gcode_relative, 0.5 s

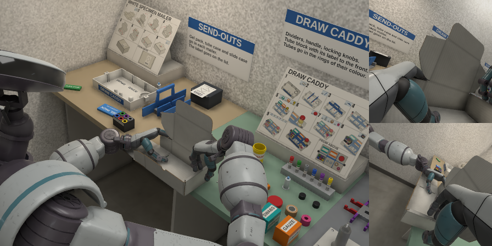R 732 -55 946, 1 4 -100, 18 98 4, 39, tips 21 28 153, 30 88 155, 6 88 154. L 784 161 884, 25 -89 -37, -89 -6 -45, 59, tips 22 -20 152, 30 -99 155, 6 -98 155. Base. Camera -224 -779 1963, 63 54 -56, 69 -72 7

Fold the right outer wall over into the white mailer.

T1 G91 G1 X0.2 Y0.5 Z-20.5 A0.0 B0.0 C0.0 S40.6
T1 M100 (middle) 0.2 2.3 1.9
T2 G91 G1 X0.0 Y0.0 Z0.0 A0.0 B0.0 C0.0 S70.1
T2 M100 (thumb) 4.8 -1.6 0.6
